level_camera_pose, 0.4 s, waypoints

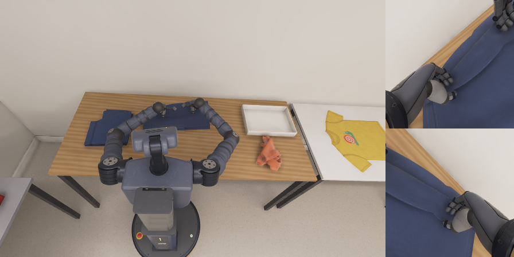R 74 1129 1003, 0 100 0, -19 0 98, 21, tips 15 29 125, 21 64 126, 4 65 126, -13 67 121, -27 68 109. L -142 1130 955, 0 100 0, 2 0 -100, 22, tips 15 -29 125, 21 -67 125, 4 -66 125, -13 -66 122, -28 -69 109. Base. Camera 1152, 5 80 60, 100 -7 0
R518782501500600500481500598021t500500500i500500500m500500500r500500500l500500500 L465782489500600500502500400022t500500500i500500500m500500500r500500500l500500500 B500500500

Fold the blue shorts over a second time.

R518782501500600500481500598005t500507500i500488499m500491499r500494500l500492500 L465783489500600500502500400010t500493500i500506500m500506500r500508500l500508500
